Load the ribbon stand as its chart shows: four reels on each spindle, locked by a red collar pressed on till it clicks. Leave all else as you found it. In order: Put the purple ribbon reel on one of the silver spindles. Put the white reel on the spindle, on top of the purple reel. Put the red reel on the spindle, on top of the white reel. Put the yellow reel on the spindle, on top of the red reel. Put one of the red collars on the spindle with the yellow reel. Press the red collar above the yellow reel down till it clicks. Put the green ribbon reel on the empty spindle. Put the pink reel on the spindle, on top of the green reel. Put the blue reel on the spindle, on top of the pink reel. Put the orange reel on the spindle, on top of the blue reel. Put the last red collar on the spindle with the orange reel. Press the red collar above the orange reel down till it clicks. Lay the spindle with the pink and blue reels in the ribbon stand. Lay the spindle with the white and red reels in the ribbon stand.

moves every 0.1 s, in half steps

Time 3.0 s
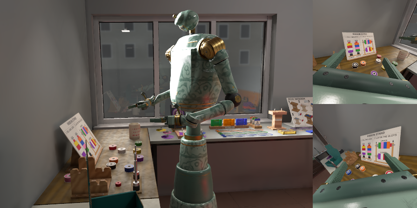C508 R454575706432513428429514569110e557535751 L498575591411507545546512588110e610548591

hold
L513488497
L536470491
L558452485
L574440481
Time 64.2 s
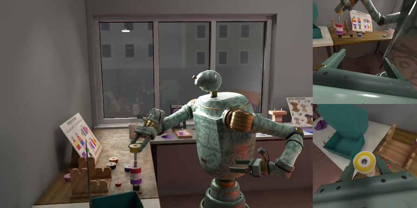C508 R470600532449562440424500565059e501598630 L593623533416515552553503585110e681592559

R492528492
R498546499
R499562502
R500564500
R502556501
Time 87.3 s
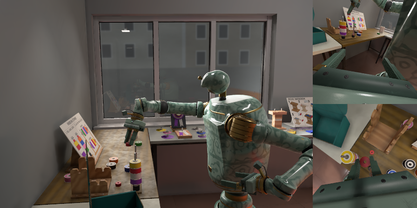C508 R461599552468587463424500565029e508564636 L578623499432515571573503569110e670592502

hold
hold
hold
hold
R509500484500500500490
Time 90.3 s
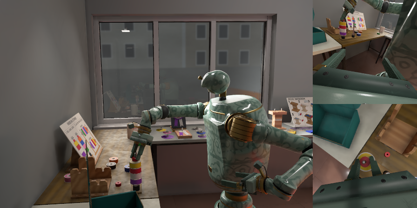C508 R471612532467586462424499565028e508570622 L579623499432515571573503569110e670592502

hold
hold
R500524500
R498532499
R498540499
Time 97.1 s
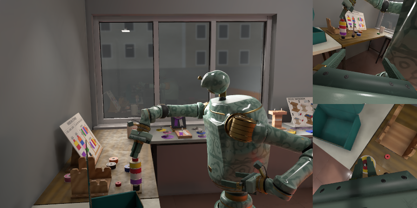C508 R470609531466585460424500565013e508568621 L578623499432515571573503569110e670592502

R500498506505500497529
R501498504505500497500
hold
hold
hold
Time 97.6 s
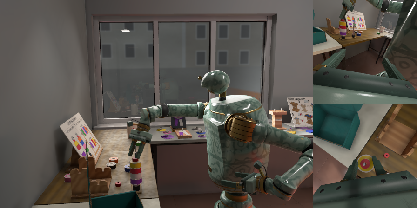C508 R470609531468587463424499565042e508567621 L578623499432515571573503569110e670592502

R501508502
R503518503
R503522505
R503518505
hold
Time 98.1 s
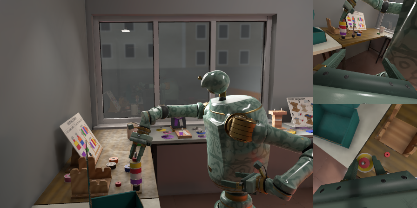C508 R471613532468587463424499565042e508570622 L578623499432515571573503569110e670592502

R501502502
hold
R502500501500500500460
R500500500500500500460
R500500500500500500466
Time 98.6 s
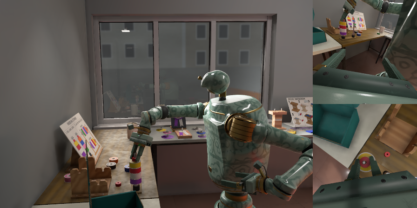C508 R471613532468587463424499565028e508570622 L578623499432515571573503569110e670592502

hold
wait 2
R500492500
R500486500
R500486500
hold
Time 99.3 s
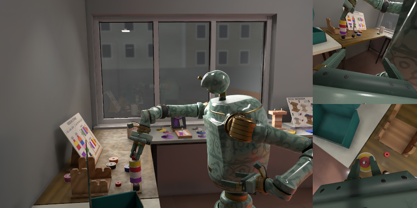C508 R471611532468587463424499565028e508569622 L578623499432515571573503569110e670592502

R502496501
hold
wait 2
R500506500
R500512500
R502512501
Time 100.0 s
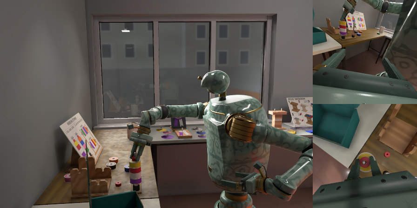C508 R471613532468587463424499565028e508570622 L578623499432515571573503569110e670592502

R502508501500500500526
hold
hold
hold
R503500505 L500500500
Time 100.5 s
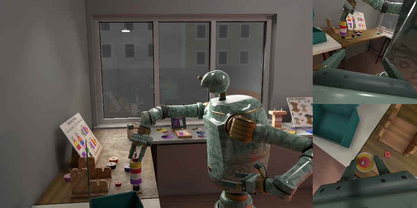C508 R471613532468587463424500565054e508570622 L578623499432515571573503569110e670593502

R519484522
R538470544500500500527
R554476567500502500500
R564496582500504500500
R564512589501506502500
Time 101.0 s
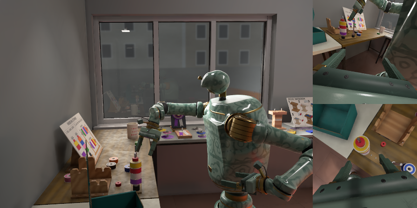C508 R483610547466586463425499566081e508566637 L578623499432515572573503569110e670593502

R561514594501508502500
R548504603499514504500
R531490611500522506500
R511478615500528508500
R497472613499532510500
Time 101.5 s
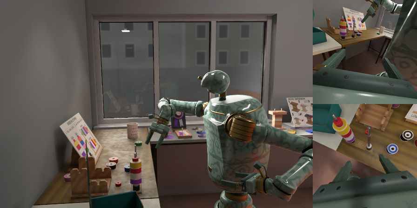C508 R491608575454583469438495579081e515563662 L578623499432515572573503569110e670593502

R488476617499534510500
R484486618499534510500
R479502619499532510500
R478516616499530510500
R476526614501530511500
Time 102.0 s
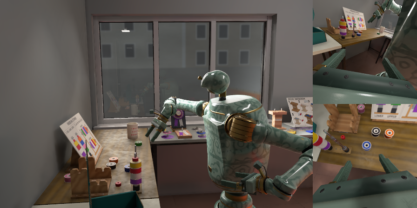C508 R486608606439578483464492593081e530564684 L578623499432515572573503569110e670593502

R474532613499528510500
R475532611499528510500
R474532613499528510500
R475532611499528510500
R477532612499526510500
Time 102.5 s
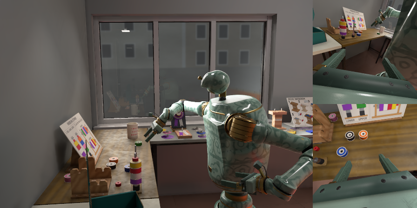C508 R480616632431572497487491599081e550572699 L578623499432515571573503569110e670593502

R477532612499526510500
R477532612499528510500
R477532610499528510500
R477532610499526510500
R477532612499526510500
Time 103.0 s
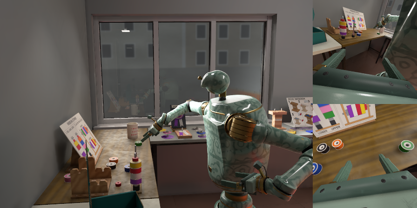C508 R474624662426566514511492599081e564574704 L578623499432515571573503569110e670593502

R479532612499528510500
R479532611499528510500
R479530611499526510500
R477530610499526510500
R477532610497528510500
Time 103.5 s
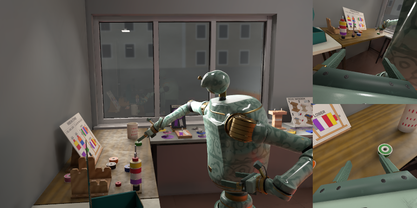C508 R468634695426559533538496592081e569574705 L578623499432515571573503569110e670593502

R479530606497526510500
R481528597500524508500e480502497
R485522577500520508500
R487512553500514506500
R494508528
